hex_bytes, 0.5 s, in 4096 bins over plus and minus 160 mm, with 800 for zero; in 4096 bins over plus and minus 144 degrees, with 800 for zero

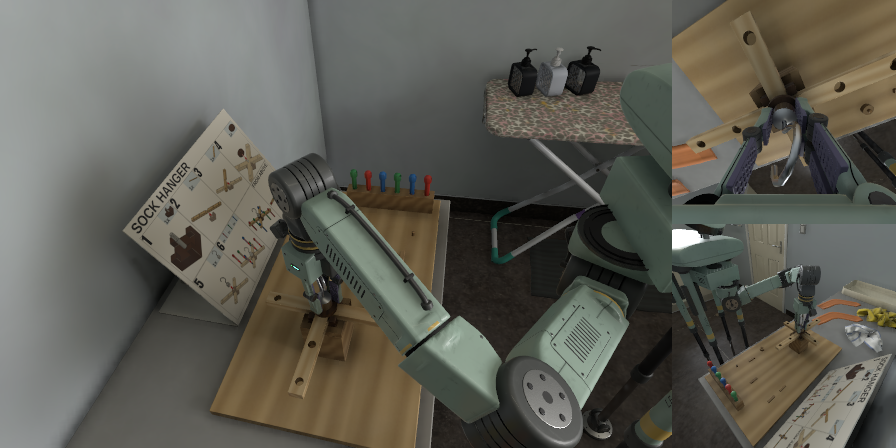R -73 593 432, 0 100 0, 64 0 77, 26. Base. Camera 757, -6 70 72, 100 9 0

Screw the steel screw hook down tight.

800800800800800800A5F800800800
